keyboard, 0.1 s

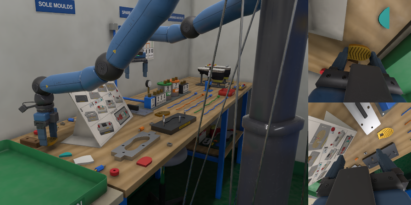R -94 231 1379, 0 100 0, 87 0 49, 94. L -431 432 990, 0 100 1, -16 1 -99, 65. Base. Camera 477, 0 27 96, 100 -1 0

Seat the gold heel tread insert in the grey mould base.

L> d7 r15 s5 q2 x14
